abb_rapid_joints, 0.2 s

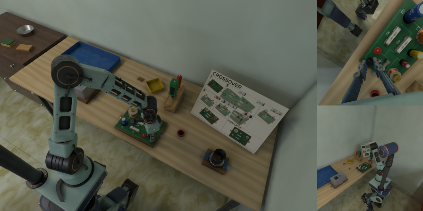R joints -13 27 -51 123 31 43 162, 366 -197 54, 0 0 -100, 64 77 0, 23. Torso joints 281. Base. Camera -67 -461 1010, 54 27 -80, 46 -89 1
MoveAbsJ [-13.2,26.8,-51.1,123.3,30.8,43.5,161.8], vmax, fine, tool0;
g_MoveTo 22.8;
Set_torso [281.4];
Set_base [0.0,0.0,0.0];

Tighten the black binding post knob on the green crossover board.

MoveAbsJ [-13.8,27.0,-51.3,123.3,30.4,43.4,162.5], vmax, fine, tool0;
g_MoveTo 0.0;
